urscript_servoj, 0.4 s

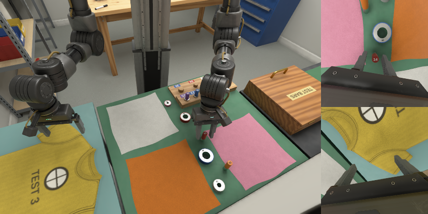R joints 2 0 18 100 -4 -102 -13, 409 -356 879, 0 0 -100, 0 -100 0, 110. L joints 5 7 -24 93 -14 -80 39, 460 156 843, 26 0 -96, -1 -100 0, 42. Torso joints 945. Base. Camera 772 -69 1406, -64 10 -76, 12 99 2
servoj([0.0342, -0.0059, 0.3082, 1.7505, -0.0758, -1.7819, -0.2337]) # right
rq_move(0) # right
servoj([0.0820, 0.1304, -0.4204, 1.6168, -0.2517, -1.3878, 0.6770]) # left
rq_move(157) # left
set_torso([0.945])
set_base([0.000, 0.000, 0.0000])

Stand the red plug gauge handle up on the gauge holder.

servoj([0.0827, 0.1307, -0.4227, 1.6160, -0.2499, -1.3879, 0.6780]) # left
rq_move(185) # left
set_base([0.000, 0.000, 0.0002])
